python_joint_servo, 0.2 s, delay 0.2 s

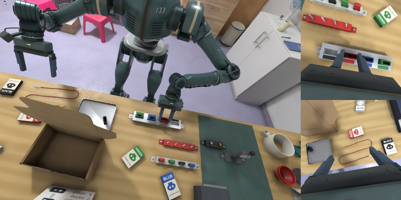R joints 26 56 -2 121 -121 100 24, 458 -358 181, 50 4 -87, 7 -100 0, 110. L joints 54 55 -69 123 -140 81 69, 463 218 52, 51 3 -86, 6 -100 0, 39. Torso joints 338. Base. Camera 776 89 676, -54 5 -84, -19 97 18
right.servo_j([0.447, 0.975, -0.040, 2.111, -2.115, 1.754, 0.420])
right.gripper.move(0.110)
left.servo_j([0.937, 0.966, -1.207, 2.153, -2.448, 1.411, 1.200])
left.gripper.move(0.039)
torso.move(0.338)
base.move(0.000, 0.000, 0.000)

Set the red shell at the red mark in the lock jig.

left.servo_j([0.911, 0.963, -1.219, 2.140, -2.478, 1.386, 1.205])
left.gripper.move(0.001)
